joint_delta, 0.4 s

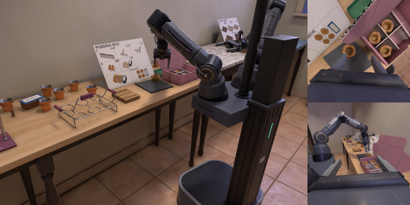R joints 56 19 14 117 49 90 29, 338 -231 247, 19 98 -7, 98 -18 11, 110. L joints 28 40 49 100 -54 52 5, 517 150 130, 22 -18 -96, -62 -79 1, 76. Torso joints 556. Base. Camera -699 1095 598, 73 -53 -44, -58 -82 3

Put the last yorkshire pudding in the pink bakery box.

R500500500500500500501500 L558533490476481448438500 B500500500
